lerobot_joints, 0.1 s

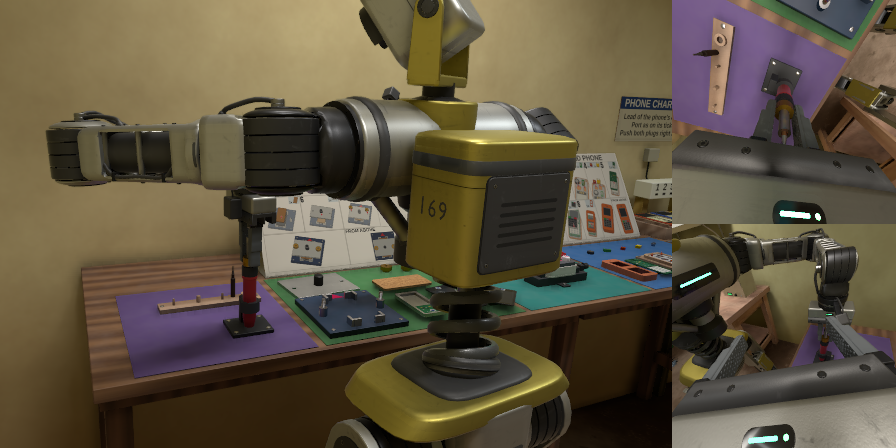R joints 36 35 -16 116 -55 87 -49, 320 -77 326, -35 91 -23, 92 38 8, 110. L joints 83 39 -87 117 -95 91 -10, 373 118 142, 0 0 -100, -100 -4 0, 24. Torso joints 424. Base. Camera -528 505 452, 82 -52 -24, -52 -85 5
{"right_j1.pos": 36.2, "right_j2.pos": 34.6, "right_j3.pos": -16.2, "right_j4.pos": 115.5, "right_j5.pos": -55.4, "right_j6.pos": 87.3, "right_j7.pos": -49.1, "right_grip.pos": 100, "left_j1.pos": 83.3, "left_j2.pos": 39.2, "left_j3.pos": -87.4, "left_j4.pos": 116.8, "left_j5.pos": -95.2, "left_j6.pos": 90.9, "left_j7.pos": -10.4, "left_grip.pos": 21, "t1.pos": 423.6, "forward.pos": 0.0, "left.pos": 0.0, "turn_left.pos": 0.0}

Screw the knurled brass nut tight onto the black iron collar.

{"right_j1.pos": 36.2, "right_j2.pos": 34.6, "right_j3.pos": -16.2, "right_j4.pos": 115.5, "right_j5.pos": -55.4, "right_j6.pos": 87.3, "right_j7.pos": -49.1, "right_grip.pos": 100, "left_j1.pos": 83.7, "left_j2.pos": 39.1, "left_j3.pos": -87.8, "left_j4.pos": 116.8, "left_j5.pos": -95.0, "left_j6.pos": 90.7, "left_j7.pos": -37.8, "left_grip.pos": 0, "t1.pos": 423.6, "forward.pos": 0.0, "left.pos": 0.0, "turn_left.pos": 0.0}
